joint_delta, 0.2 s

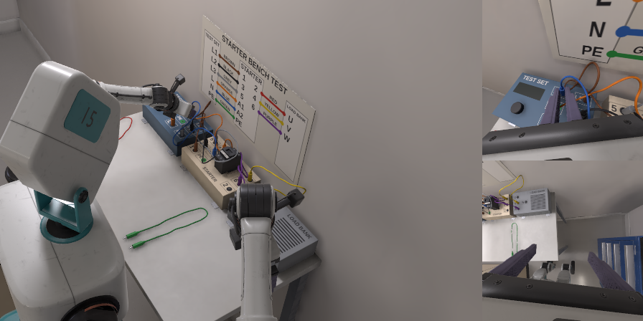R joints 134 55 -88 106 -58 102 -112, 384 -217 405, 22 17 -96, -13 -97 -20, 128. L joints 99 61 -122 68 62 -36 59, 663 603 111, 63 36 -69, 50 -87 0, 13. Torso joints 395. Base. Camera -58 -731 1309, 43 59 -68, 85 -51 10

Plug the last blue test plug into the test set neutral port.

L499492494484514509491487 B500500500
